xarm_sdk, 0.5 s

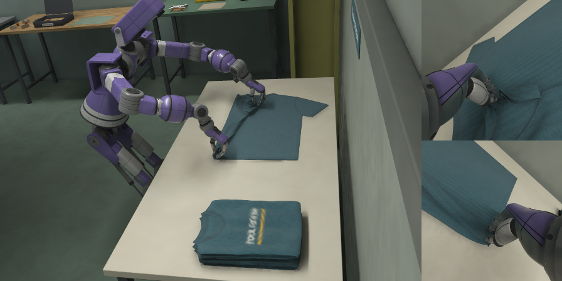R 557 -309 829, -26 -1 -97, 97 0 -26, 0, tips 16 39 124, 23 54 126, 3 53 125, -13 54 122. L 677 182 833, -9 0 -100, -100 0 9, 0, tips 15 -39 124, 22 -53 126, 5 -54 125, -13 -55 123. Base. Camera 1028 -1932 1858, -25 83 -50, 97 22 -13
right.set_servo_cartesian([557.4, -308.6, 828.8, -165.2, 0.4, 90.1])
right.set_gripper_position(0)
right.move_thumb(15.7, 39.5, 124.3)
right.move_index(23.3, 53.7, 126.3)
right.move_middle(2.9, 53.1, 124.9)
right.move_ring(-13.0, 54.5, 122.3)
left.set_servo_cartesian([677.0, 182.5, 832.8, 175.1, 0.1, -89.8])
left.set_gripper_position(0)
left.move_thumb(14.6, -38.9, 124.3)
left.move_index(21.8, -52.8, 125.7)
left.move_middle(5.3, -54.1, 125.4)
left.move_ring(-13.3, -55.0, 122.7)
base.move(0.0, 0.0, 0.0)

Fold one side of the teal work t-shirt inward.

right.set_servo_cartesian([557.5, -308.6, 828.7, -165.1, 0.4, 90.1])
right.set_gripper_position(360)
right.move_thumb(14.9, 18.6, 124.7)
right.move_index(20.7, 74.7, 125.2)
right.move_middle(4.5, 74.8, 125.5)
right.move_ring(-12.0, 74.5, 122.3)
left.set_servo_cartesian([677.1, 182.6, 832.9, 175.1, 0.1, -89.7])
left.set_gripper_position(360)
left.move_thumb(15.0, -18.9, 124.2)
left.move_index(20.8, -74.7, 125.8)
left.move_middle(4.0, -74.5, 124.8)
left.move_ring(-12.3, -74.9, 122.0)
